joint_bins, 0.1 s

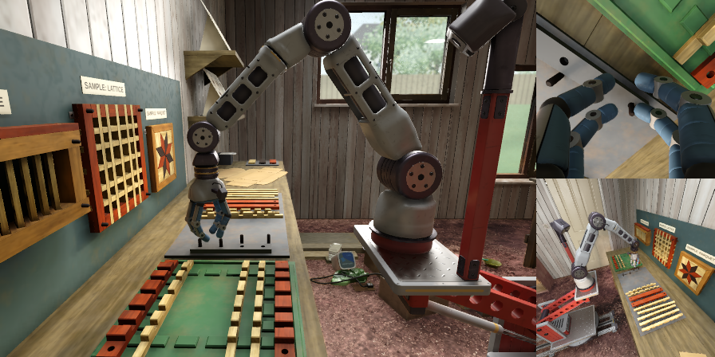R joints -6 30 107 1 44 -34, 818 60 926, 0 1 -100, 77 63 0, 20, tips 18 -18 147, 18 18 146, -18 17 146, -18 -17 146. Torso joints 395. Camera 657 808 1245, 1 -97 -23, -100 -1 0

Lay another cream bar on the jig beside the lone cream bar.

136 126 132 126 126 107 39 128 128 128 128 128 128 128 128 128 128 128 128 128
